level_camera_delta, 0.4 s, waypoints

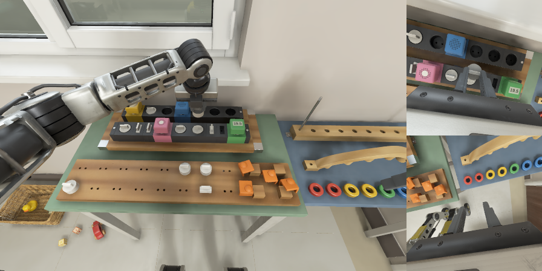R 398 335 141, 1 98 17, 100 0 -3, 40. L -17 384 422, 1 94 34, 100 0 -2, 25. Base. Head 2 52. Camera 541, 0 78 62, 100 0 0

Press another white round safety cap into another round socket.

R500500500 L500523555501500500475 B500500500
